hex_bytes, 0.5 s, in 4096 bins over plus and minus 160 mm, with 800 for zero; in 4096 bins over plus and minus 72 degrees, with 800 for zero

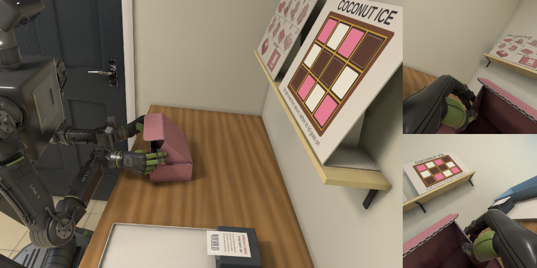R -83 593 809, 89 13 44, 46 -34 -82, 3, tips 16 37 124, 26 58 128, 6 50 124, -10 43 56, -22 42 51. L -119 591 1009, 98 12 -13, -17 36 -92, 5, tips 15 -35 124, 24 -60 127, 7 -50 124, -10 -43 56, -22 -42 50. Base. Camera 706, 5 51 86, 100 -10 0

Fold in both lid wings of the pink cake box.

8068327F8800800800C1780672481B8209268198018AC80E8027F08158008008008097D97F7800800800BF98178C882280A72681080572A8178037FF81C80281A81B800800800
